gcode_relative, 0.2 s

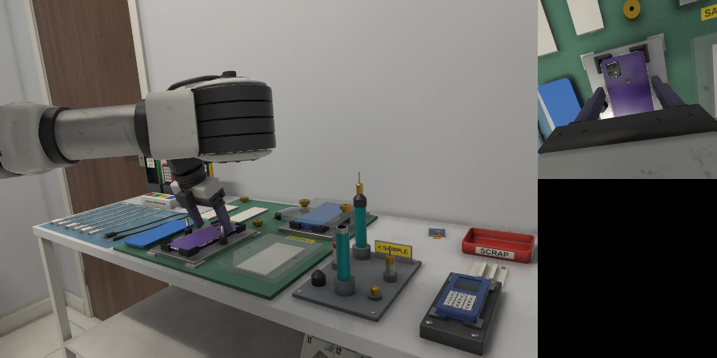R 672 -58 895, 34 -5 -94, -17 -99 -1, 81. Base. Camera 11 -576 1169, 86 47 -21, 46 -88 -8

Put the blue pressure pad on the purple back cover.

G91 G1 X-0.7 Y9.0 Z22.6 A0.0 B0.0 C0.0 S85.3
